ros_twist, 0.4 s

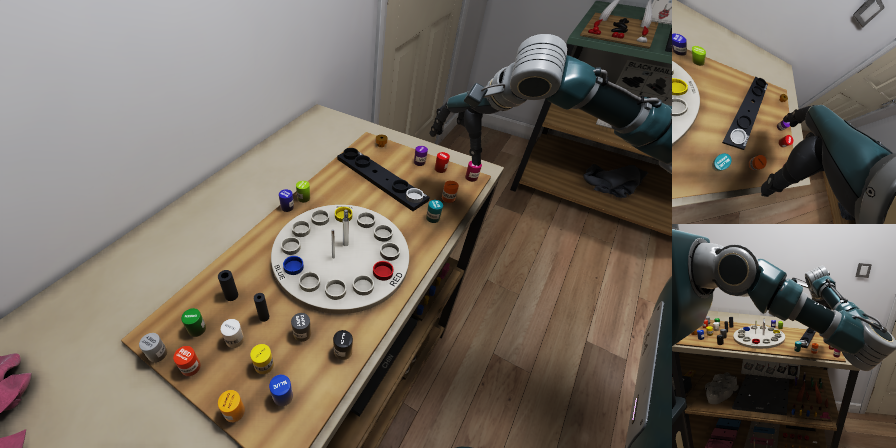R 432 -399 160, 2 -1 -100, 91 -42 3, 96, tips 15 -12 123, 23 106 124, 6 106 125, -10 40 66, -21 39 60. Base. Camera 233 289 609, 42 -57 -71, -82 -58 -1

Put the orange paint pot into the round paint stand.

twist: {linear: {x: -0.011, y: -0.004, z: -0.020}, angular: {x: 0.03, y: 0.04, z: -0.05}}
gripper: {position: 0.096}
thumb: {thumb_x: 0.000, thumb_y: 0.000, thumb_z: 0.000}
index: {index_x: 0.000, index_y: 0.000, index_z: 0.000}
middle: {middle_x: 0.000, middle_y: 0.000, middle_z: 0.000}
ring: {ring_x: 0.000, ring_y: 0.000, ring_z: 0.000}
little: {little_x: 0.000, little_y: 0.000, little_z: 0.000}
cmd_vel: {linear: {x: 0.000, y: 0.000}, angular: {z: 0.000}}
